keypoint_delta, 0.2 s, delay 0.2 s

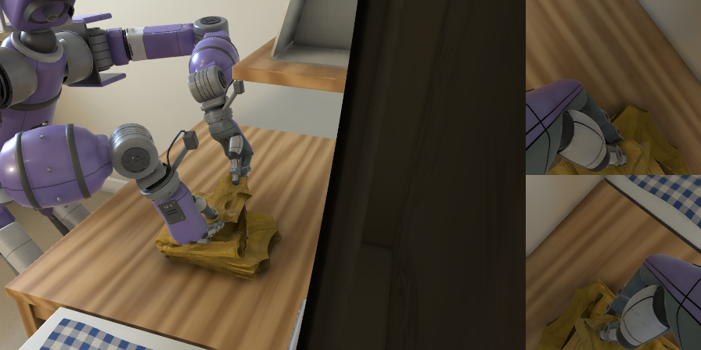R -74 471 658, 38 58 72, 25 68 -68, 0, tips 16 38 125, 21 52 126, 3 49 126, -13 47 122. L -38 471 815, 3 58 -81, -53 -68 -51, 0, tips 15 -38 125, 21 -53 127, 4 -53 126, -12 -47 122. Base. Camera 592, 2 49 87, 100 -3 0

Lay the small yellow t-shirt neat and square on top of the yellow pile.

R521500500497513492492514491t505540478i497476488m502487492r500501500 L519501490501513508497513511t506458477i498525488m501512493r500500500 B500500500
